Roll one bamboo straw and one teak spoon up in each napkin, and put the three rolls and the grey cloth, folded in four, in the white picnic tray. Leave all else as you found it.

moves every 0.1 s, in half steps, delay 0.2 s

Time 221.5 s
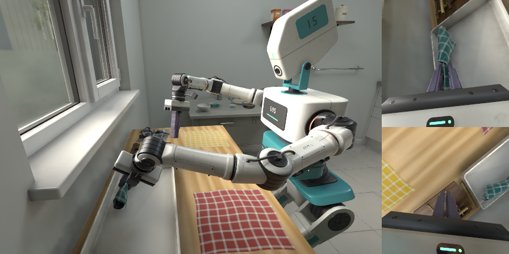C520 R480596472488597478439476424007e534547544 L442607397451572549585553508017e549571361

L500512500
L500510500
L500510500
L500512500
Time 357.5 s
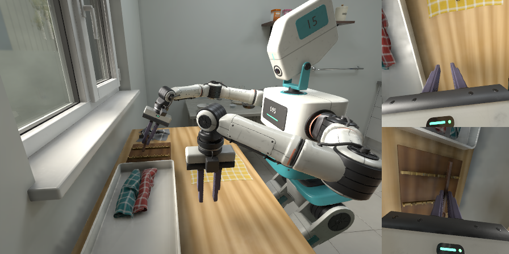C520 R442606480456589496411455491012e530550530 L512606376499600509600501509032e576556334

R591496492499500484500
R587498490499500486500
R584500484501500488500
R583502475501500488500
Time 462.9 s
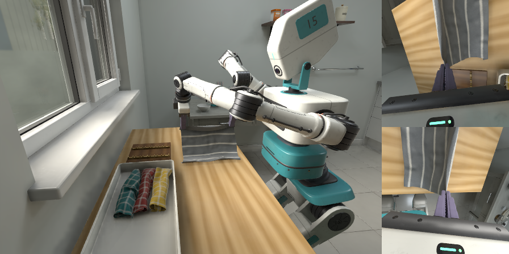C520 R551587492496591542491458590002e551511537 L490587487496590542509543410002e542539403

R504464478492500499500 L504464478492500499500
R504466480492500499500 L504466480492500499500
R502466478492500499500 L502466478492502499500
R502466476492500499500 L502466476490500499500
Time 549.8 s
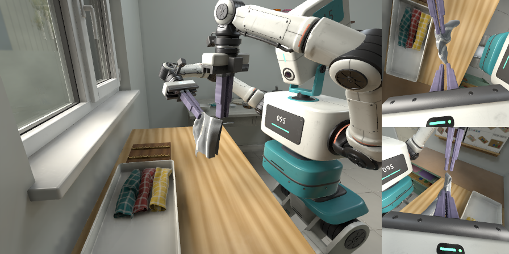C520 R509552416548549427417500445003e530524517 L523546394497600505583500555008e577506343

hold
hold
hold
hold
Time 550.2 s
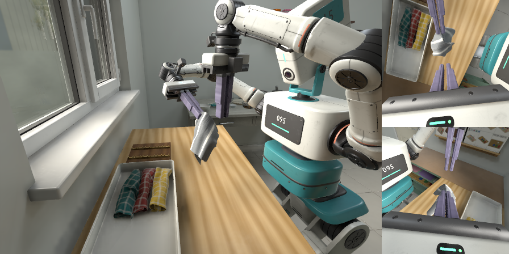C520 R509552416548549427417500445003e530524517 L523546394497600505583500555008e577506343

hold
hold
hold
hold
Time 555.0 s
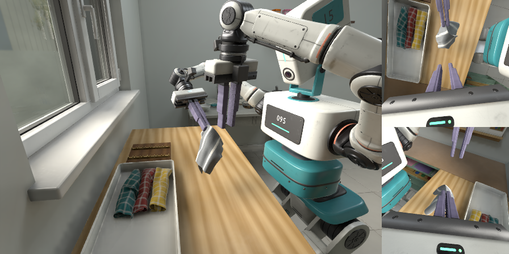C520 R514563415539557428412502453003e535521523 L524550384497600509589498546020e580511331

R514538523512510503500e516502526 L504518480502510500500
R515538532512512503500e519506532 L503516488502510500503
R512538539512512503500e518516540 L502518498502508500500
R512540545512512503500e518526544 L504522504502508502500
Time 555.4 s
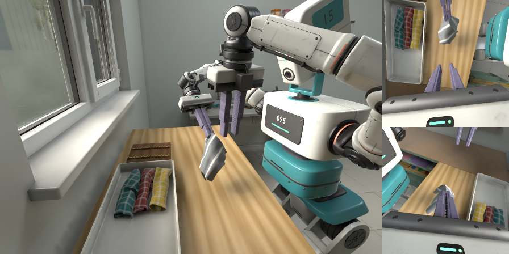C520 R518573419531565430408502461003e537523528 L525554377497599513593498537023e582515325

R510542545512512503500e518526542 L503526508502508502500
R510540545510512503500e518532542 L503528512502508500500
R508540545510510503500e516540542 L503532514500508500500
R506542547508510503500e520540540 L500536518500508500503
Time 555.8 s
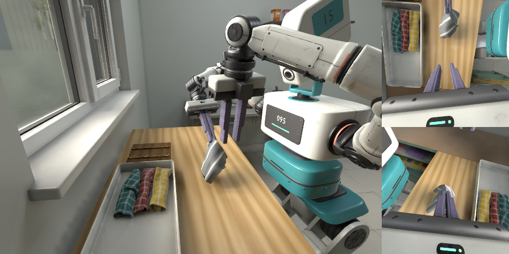C520 R520582428523571433405503470003e542528538 L526558377497599515595499531026e582517322

R504544549508512501500e524542542 L502536520502508500500
R503544553508512501500e526548543 L502538522502508502504
R503544555506510503500e530552541 L502540524500508502500
R503542555506510503500e535552539 L502540524500508500500
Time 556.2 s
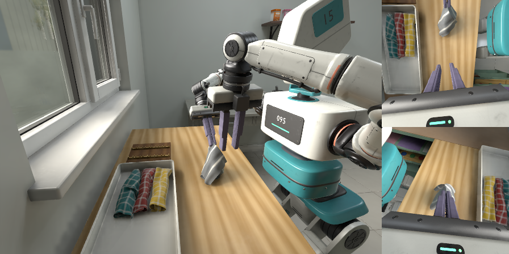C520 R522591438515575436402502479003e547537548 L526566381498599515597498525026e581520322

R501540552506508501500e533548533 L502540524502508500500
R499538550506506501500e535546531 L502538526502508500500
R501540552504504502500 L502538526502508500500e489504507
R499538552504504502500 L502536524500506500500
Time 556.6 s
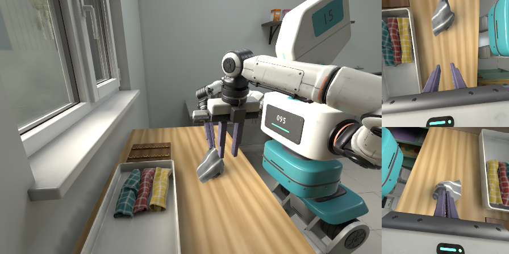C520 R522600450510578438401501487003e554549557 L527575387498599516598499518030e578522321

R501538552504502500500 L502532522500506502500
R499538554504502500500 L502532520502506502503
R497534552 L500528520502504500500
R500530546504502500500 L500524518500504500500
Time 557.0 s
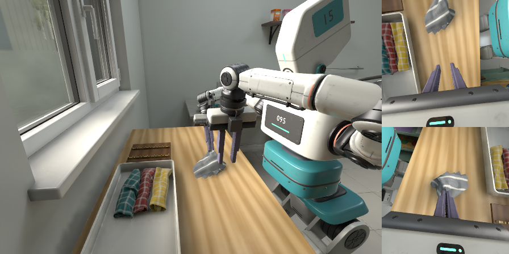C520 R522609462507579440401501489003e563558562 L527583392498599516599500513030e576523323

R498526538 L501520514
R499518528 L501516508500502500500
R499510516
L500502502
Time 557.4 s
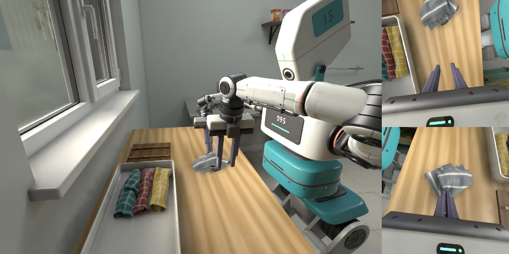C520 R522616472506580441400500491003e571565565 L527589396498599517599500510033e573525324

hold
L500500500
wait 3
R500500500500500502510 L502500496
R500500500500500502521 L503500490502498500500
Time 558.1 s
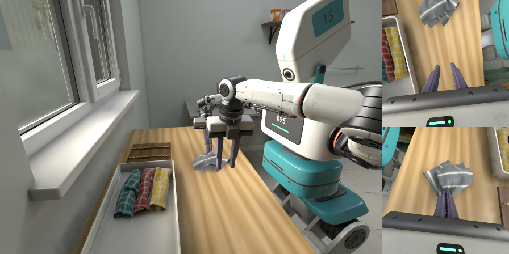C520 R522617474506581441400500491003e572566565 L527590397499599517600500510033e572525324

L503500486
R500498500500500498524 L503500486500498500500
R499488506 L505500484500496500500
R499476514500500500507 L506500482
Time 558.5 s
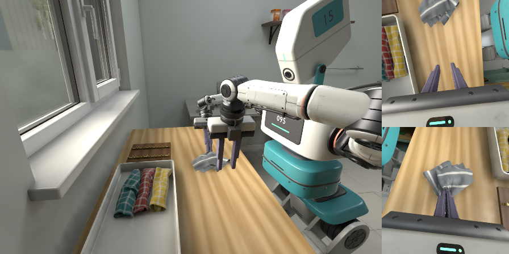C520 R522617474505581441400500490003e573566565 L528590395498598518599500510033e574526322

R498464520 L506500482500496498500
R498458522500500500503 L506500482500496498500
R499464514502500500500 L506500480502496500500
R500474500504500500504 L506500478502496500500
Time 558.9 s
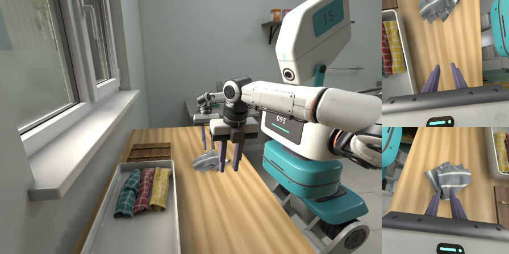C520 R522612477506581441400500490029e574567566 L529590391498598518599499513033e576527320

R498482482506500501500 L506500478500496498500
R495486465510500501504 L506500478500496498500
R494486451514500501500 L506500478500496498500
R496488439518500502504 L506500476500496500500e519500488
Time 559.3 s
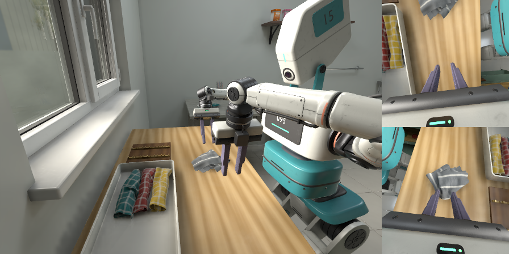C520 R521606477505582443400500491036e572565565 L530590387498598519599499516033e580528316

R496490435520500502500 L506500478500496500500e519500488
R494492435520500502500 L506500478502496498500e517504488
R494494439518500502500 L506500478502496498500e515506487
R497498444518500502503 L506500480500496500500
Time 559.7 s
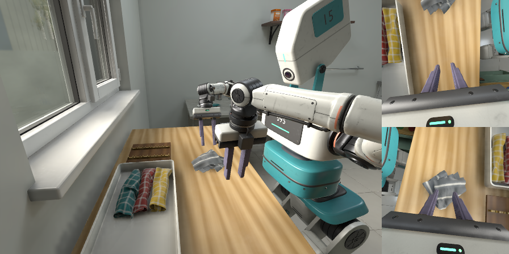C520 R520603464504589455400500490044e556551558 L532590382498598519598498519033e584529313

R498506452516500503500 L508500483500496500500
R498514458514500503500 L506500482500496500500
R500526460514500501500 L504500482500496498500
R500536462516500501500 L503500484500496498500
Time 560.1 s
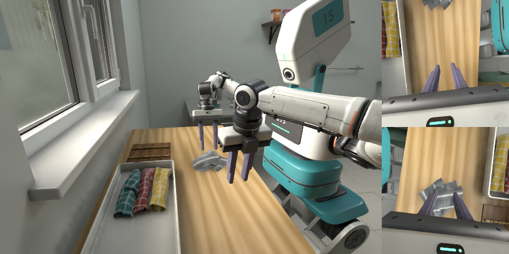C520 R519603452503595469400500490047e542538544 L533590377498598520597497522033e587531310

R499540464514500501500 L503500486
R501538466512500501500 L505500488500498500500
R500532474510500503500 L503500490
R500526482508500501500 L503500492500498500500
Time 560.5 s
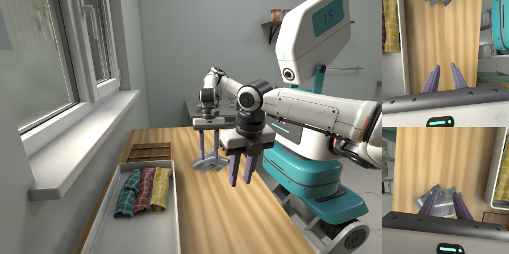C520 R519610443502598480400500490047e532532529 L534590374498598520597497525033e589532309

R499514490504500500500
hold
L500500500
hold
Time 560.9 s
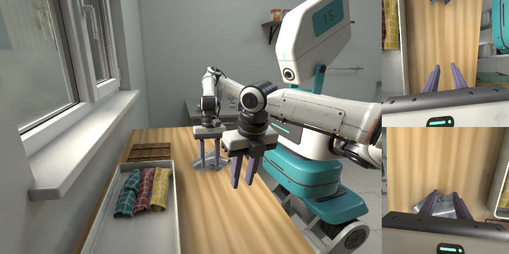C520 R519616439502599486400500490047e528531520 L535590372498598520596497526033e591532308

hold
hold
R500504500500500500503
R500510500
R502516500
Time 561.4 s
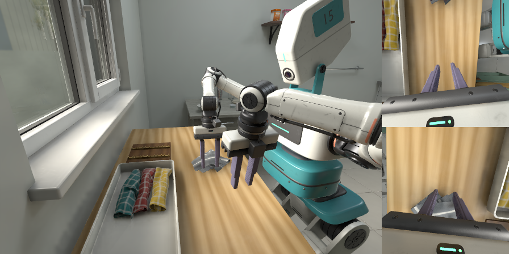C520 R519616439501599486400500490047e528531521 L535590372498598520596497526033e591532308

R500516500
R500516500
R500516500
R500512500
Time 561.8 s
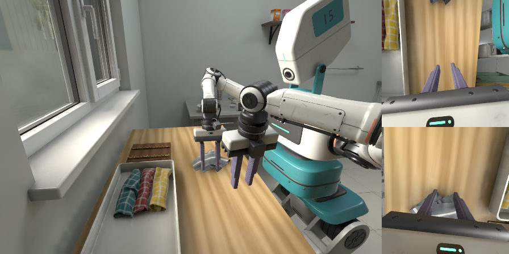C520 R519619439501599486400500490050e527532520 L535590372498598520596497526033e591532308

R500508500
R500506500
R500506500
hold
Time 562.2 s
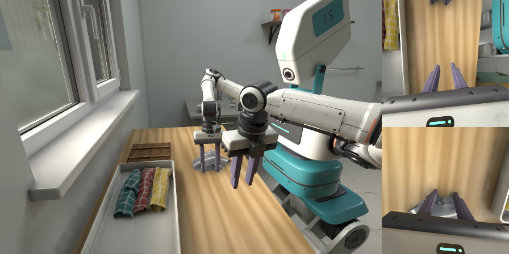C520 R519621439501599486400500490050e526533520 L535590372498598520596497526033e591532308

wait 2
R500506498500500500508
R503506494500500500516
R503506490
R501506490500500500516e497494488
R501506490
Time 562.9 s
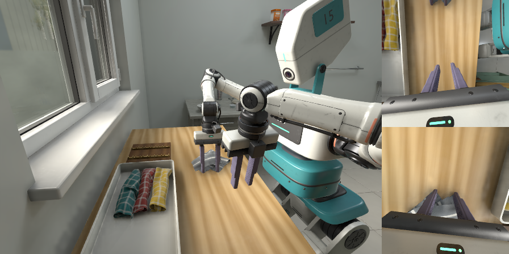C520 R519621439501599486400500490050e526533519 L535590372498598520596497526033e591532308

R501506488500502500510
R501506486
R501506486498500500511
R501506486
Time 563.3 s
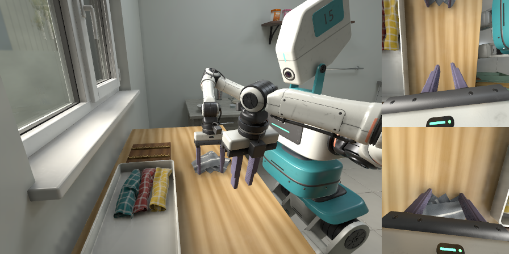C520 R520621436501599487400500490084e525532516 L535590372498598520596497526033e591532308

R503506486500500500511
R503506484500500500500
R501506486498500500509
R501506486
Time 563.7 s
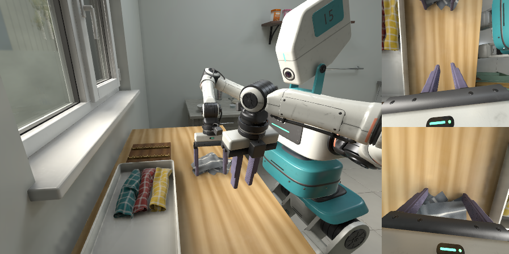C520 R520621433501599487400500491107e524532514 L535590372498598520596497526033e591532308

R501506486500500500507
R501506488
R501506490500500500504
R501506492
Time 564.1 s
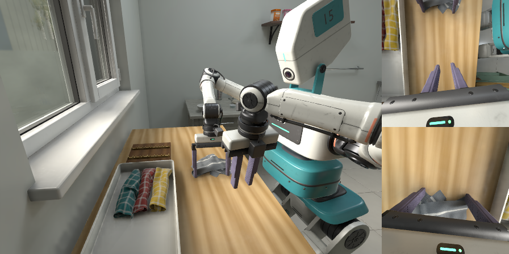C520 R520621430501599486400500491123e524532511 L535590372498598520596497526033e591532308

R503506494
hold
hold
hold
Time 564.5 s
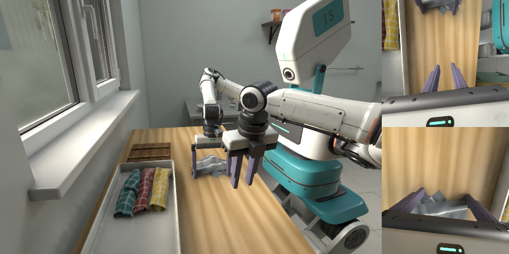C520 R520621429501599487400500491127e523531509 L535590372498598520596497526033e591532308

R500502496
R501498494
R501490494
R501484494498500500490
R501476494498498500492
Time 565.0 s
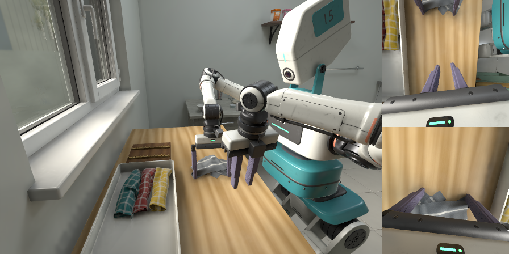C520 R520621428501599487400500491127e523531509 L535590372498598520596497526033e591532308

R499470494498496500473
R499464494498496502500
R497458492498494502464
R497456494498492500500e510482503
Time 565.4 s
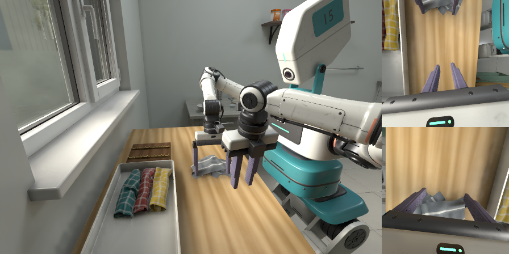C520 R520616427502599486401500489117e524530509 L535590372498598520596497526033e591532308

R497460494498494500460
R497466494498494502467
R498476496
R500486498498498500500
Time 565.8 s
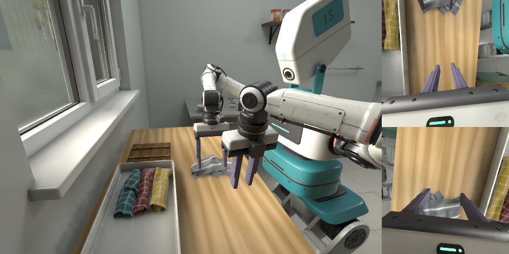C520 R520607425502599484401499484081e526527510 L535590372498598520596497526033e591532308

hold
hold
hold
R498502502502492502500
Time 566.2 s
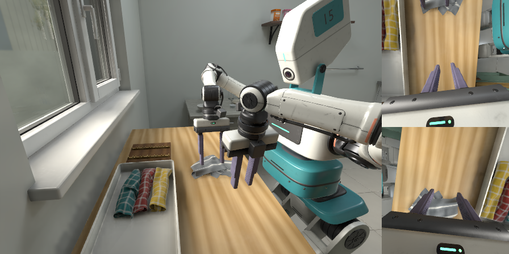C520 R520603425501598483402498482070e526526510 L535590372498598520596497526033e591532308

R496502504502482504496
R494502503502478504500
R494502503502476504493
R493502505502472504500
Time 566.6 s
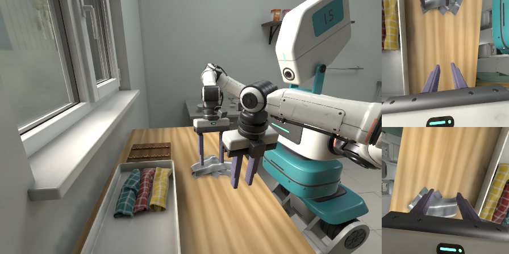C520 R519603425501599483403498478070e526526510 L535590372498598520596497526033e591532308

R493500505504470504496
R493500505504468504500
R493502505504466504497
R491502507504464504500
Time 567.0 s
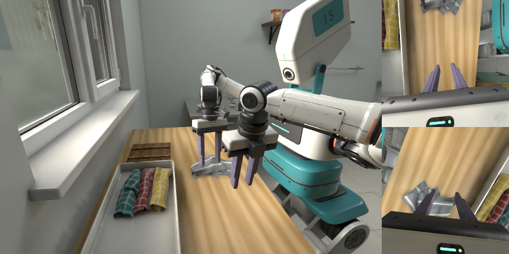C520 R518604426501599485409495459059e525528510 L535590372498598520596497526033e591532308

R491502507503464506496e498502498
R491502505503464506500e498502498
R493502505504464504497e496506498
R491502507504464502500
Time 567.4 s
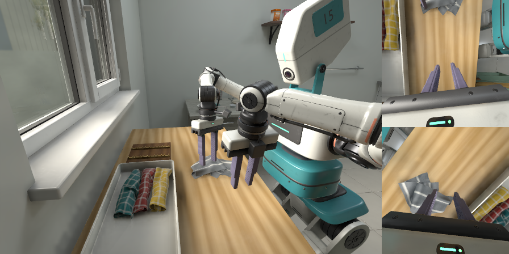C520 R516604428501599488426493433052e524530510 L535590372498598520596497526033e591532308

R491504507504466504500
R491504505502466504500
R494502503502468502496
R494502503504470502500
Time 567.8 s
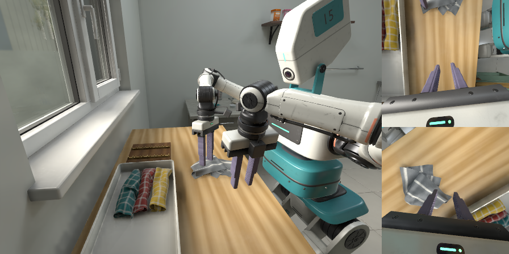C520 R514605429501600491447493416049e523532509 L535590372498598520596497526033e591532308

R494504503504472502500
R491504505502472502500
R491504505502470502496e500500498
R492504503502470502500
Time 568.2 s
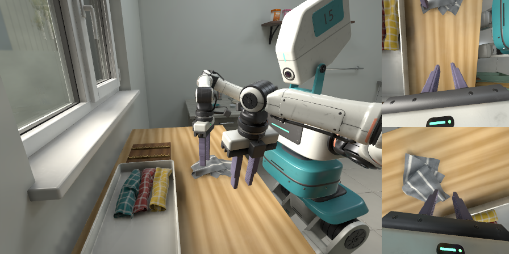C520 R513605430501600493469494405045e522534509 L535590372498598520596497526033e591532308

R494504503504470502500
R493506505504470502500
R492506503502470502497
R492506503502470502500
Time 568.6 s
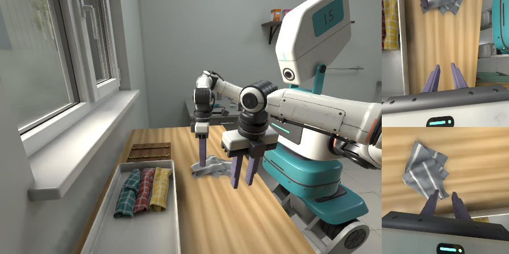C520 R511606431500600495492495400041e522534508 L535590372498598520596497526033e591532308

R492506503502470500500
R492508503502472500500
R494508503504474500497
R494508503504476502500
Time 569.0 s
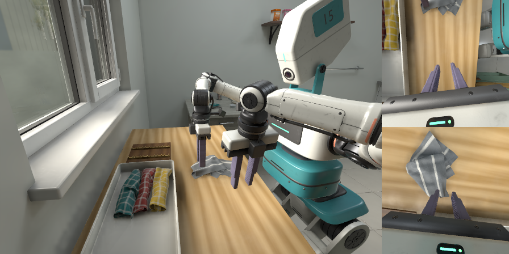C520 R509607432500600497512497401038e521537508 L535590372498598520596497526033e591532308

R494508501502478502500
R496508502500482500500
R496508502500484500500
R496508502502488500500
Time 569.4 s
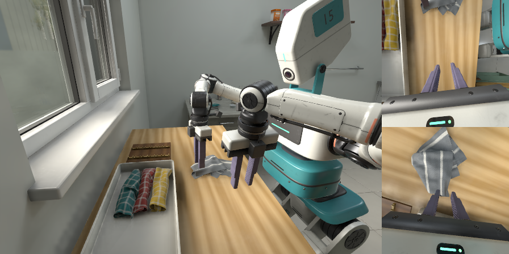C520 R508609432500600499532499405035e520538507 L535590372498598520596497526033e591532308

R498508500502492500500
R498510500
R500512500
R500512500
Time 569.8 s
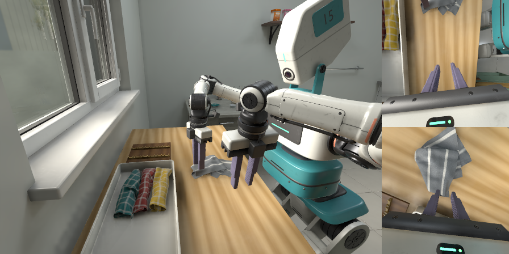C520 R507611433500600500542500409035e519540507 L535590372498598520596497526033e591532308

R500512500
R500514500e500500500
R500516500
R500514500
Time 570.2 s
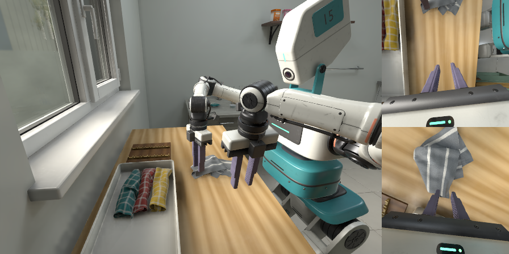C520 R507613433500600500543500410035e519541506 L535590372498598520596497526033e591532308

R500514500
R500514500
R500512500
R500510500
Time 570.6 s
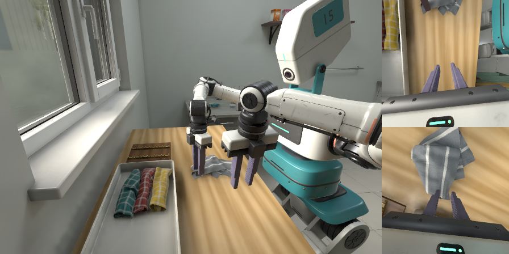C520 R507617433500600500543500410035e519542506 L535590372498598520596497526033e591532308

R500508500
hold
hold
hold
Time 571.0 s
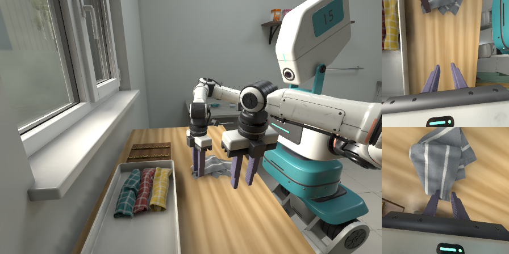C520 R507619433500600500543500410035e518543506 L535590372498598520596497526033e591532308

hold
R500502500500500500495
R500504500
R502502500500500500492
R500500500500500500496
hold
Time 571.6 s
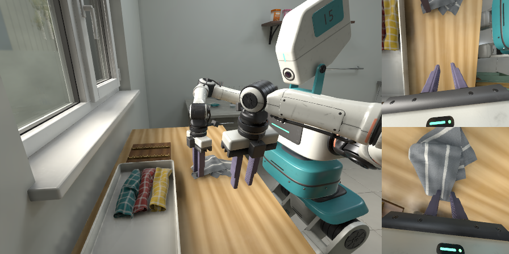C520 R507620433500600500543500410027e518543506 L535590372498598520596497526033e591532308

R500500500
hold
R500500500500500500495
hold
R500500498
